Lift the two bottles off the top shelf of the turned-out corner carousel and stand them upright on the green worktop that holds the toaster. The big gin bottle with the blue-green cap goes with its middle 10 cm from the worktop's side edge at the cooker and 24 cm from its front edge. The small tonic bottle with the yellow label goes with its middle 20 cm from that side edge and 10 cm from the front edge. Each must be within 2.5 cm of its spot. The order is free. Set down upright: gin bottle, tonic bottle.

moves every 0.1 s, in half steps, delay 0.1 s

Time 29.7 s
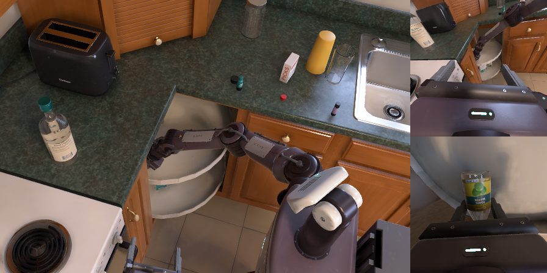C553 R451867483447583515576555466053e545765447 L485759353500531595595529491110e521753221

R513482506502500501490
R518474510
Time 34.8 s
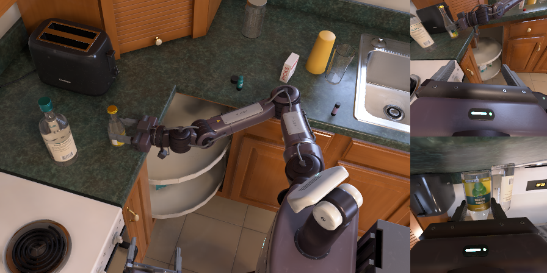C553 R444757447403508521479500402053e581741467 L485759353500531595595529491110e521753221

R503498499
R503500499
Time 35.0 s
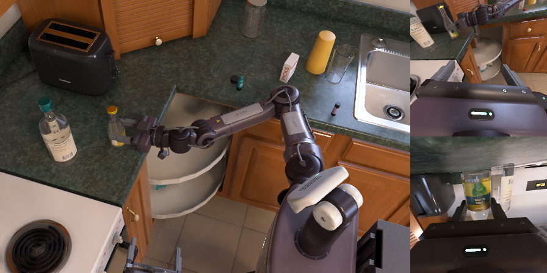C553 R444757446403508521479500402053e581741467 L485759353500531595595529491110e521753221

R503506499
R503508499
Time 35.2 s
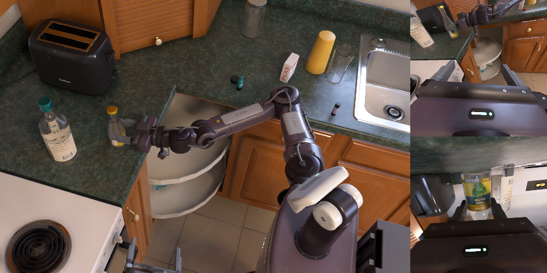C553 R444757446403508521479500402053e581741467 L485759353500531595595529491110e521753221

R503506499
R501506498
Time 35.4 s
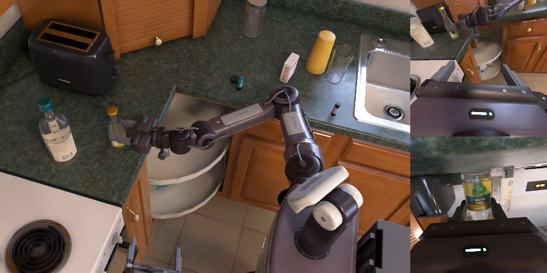C553 R444759447403508521479500402053e581741467 L485759353500531595595529491110e521753221

R501506498
R503506499
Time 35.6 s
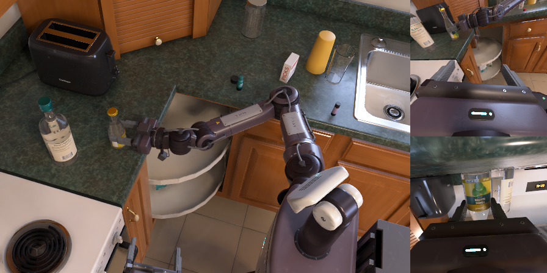C553 R444760447403508521479500402053e581741467 L485759353500531595595529491110e521753221

R503506499
R503508499
